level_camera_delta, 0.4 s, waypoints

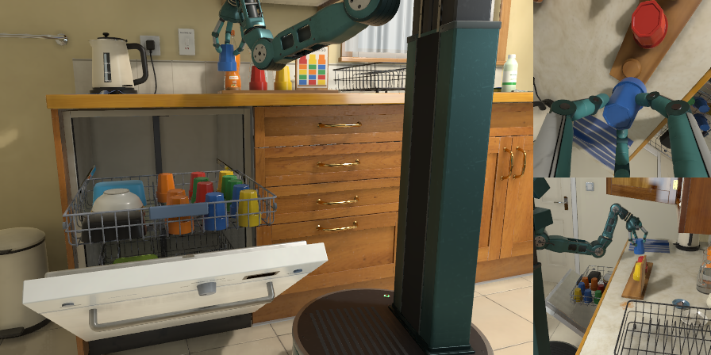R -134 -175 1450, -21 94 28, 16 31 -94, 46, tips 0 -31 152, 27 15 152, -28 16 152. Base. Camera 890, 0 19 98, 100 1 0

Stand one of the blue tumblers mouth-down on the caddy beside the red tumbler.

R512526544496502500485t500510497i485493495m515493495 B500500500
